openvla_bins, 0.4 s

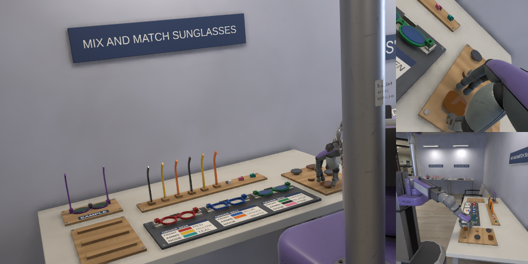R 435 162 1373, 10 97 22, -42 -16 89, 44, tips 15 18 122, 24 77 123, 6 77 123, -8 31 78, -18 33 70. Base. Camera 534, -10 -97 -22

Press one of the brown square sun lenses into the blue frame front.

129 131 129 128 127 127 121 128 128 128 128 128 128 128 128 128 128 128 128 128 128 128 128 128 128
